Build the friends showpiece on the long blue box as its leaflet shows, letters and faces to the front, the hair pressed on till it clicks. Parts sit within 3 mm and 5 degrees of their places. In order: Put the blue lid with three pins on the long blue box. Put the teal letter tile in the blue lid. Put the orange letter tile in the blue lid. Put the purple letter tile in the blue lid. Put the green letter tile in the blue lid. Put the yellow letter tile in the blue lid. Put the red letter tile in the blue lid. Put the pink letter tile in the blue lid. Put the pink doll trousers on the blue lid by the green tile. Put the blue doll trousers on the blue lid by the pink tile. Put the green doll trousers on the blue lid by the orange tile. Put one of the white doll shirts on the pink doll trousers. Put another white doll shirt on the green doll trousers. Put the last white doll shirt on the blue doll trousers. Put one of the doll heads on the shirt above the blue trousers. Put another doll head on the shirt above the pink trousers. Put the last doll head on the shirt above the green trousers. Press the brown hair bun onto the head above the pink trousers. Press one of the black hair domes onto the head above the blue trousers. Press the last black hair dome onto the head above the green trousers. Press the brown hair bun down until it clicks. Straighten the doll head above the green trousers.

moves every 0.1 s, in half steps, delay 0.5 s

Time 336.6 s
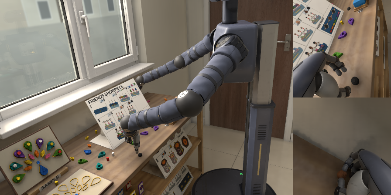C522 R456676664500600500424500565007t517532606i518563608m506545563r490542556l478542551e551600648 L474668500500600500508500400032t514477625i524429625m506430625r490460566l479461560e533586437

R589454441502434500500e590458581
R588454431500432500500
R584454427500432500500
R582454424498432500500
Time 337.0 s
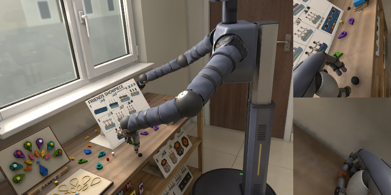C522 R462672661500600501415499553007t517532606i518563608m506545563r490542556l478542551e558600655 L474668500500600500508500400032t514477625i524429625m506430625r490460566l479461560e533586437

R580452424498434500500
R580450424498434500500
R582452422498436500500
R582454422496436500500
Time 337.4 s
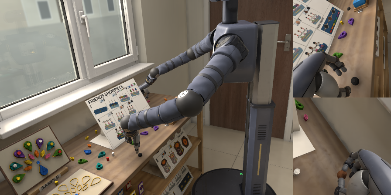C522 R480662648498600502400498508007t517532606i518563608m506545563r490542556l478542551e576592672 L474668500500600500508500400032t514477625i524429625m506430625r490460566l479461560e533586437

R582458422496436498500
R581464420498438498500
R581472414498438498500
R577482412498438498500
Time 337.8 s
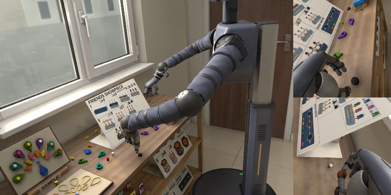C522 R497652632497600501408497461007t517532606i518563608m506545563r490542556l478542551e586582680 L474668500500600500508500400032t514477625i524429625m506430625r490460566l479461560e533586437

R567492420498446498500
R552502433496456498500e472510490
R532520458498472498500
R515532481498486498500
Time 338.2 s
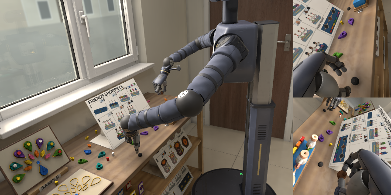C522 R515643616497600499435497424007t517532606i518563608m506545563r490542556l478542551e591576682 L474668500500600500508500400032t514477625i524429625m506430625r490460566l479461560e533586437

R506526494
hold
R500500500
Rt501505498i500494497r500501500
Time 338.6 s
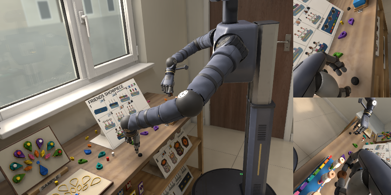C522 R528643600499600497466496406007t517532606i518563608m506545563r490542556l478542551e588578681 L474667500500600500508500400032t514477625i524429625m506430625r490460566l479461560e533586437

hold
R498504500504500500500
R496510500506500498500
R496514500
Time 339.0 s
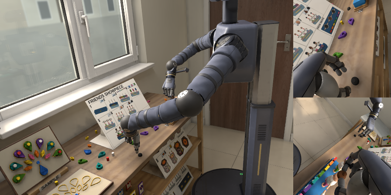C522 R529647599500600496469496405007t517532606i518563608m506545563r490542556l478542551e586580680 L474668500500600500508500400032t514477625i524429625m506430625r490460566l479461560e533586437

R498516500
hold
R502504500
hold
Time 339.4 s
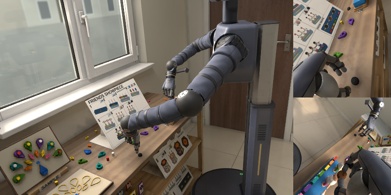C522 R529647599500600498469498405007t518532606i518563607m506545563r490543556l478542551e586580680 L474668500500600500508500400032t514477625i524429625m506430625r490460566l479461560e533586437

hold
R500510500t501507497i501493497
R500516500t501511495i502490495l501500501
Rt501513495i502489495
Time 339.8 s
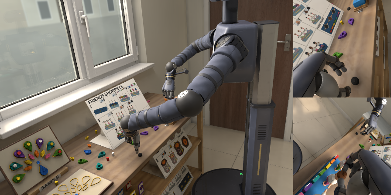C522 R528650599500600499469499405007t518532606i518563607m506545563r490543556l478542551e585582679 L474668500500600500508500400032t514477625i524429625m506430625r490460566l479461560e533586437

R502510502t501513495i502488495
Rt501513495i502487494
Rl500500499
hold
R502514502
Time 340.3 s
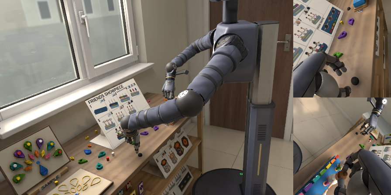C522 R528651599500600499469499405006t518532605i518562607m506545563r490543556l478542551e584582679 L474667500500600500508500400032t514477625i524429625m506430625r490460566l479461560e533586437

R502520502
hold
R502518500
R502516500502500498500t501513496
hold
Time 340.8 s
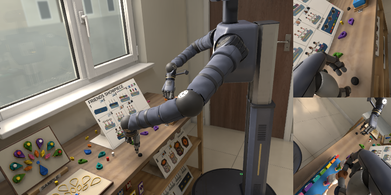C522 R528651599500600498469498405006t518533605i518562606m506545563r490543556l478542551e585582679 L474668500500600500508500400032t514477625i524429625m506430625r490460566l479461560e533586437

hold
R502508502
R502502502
R502502502
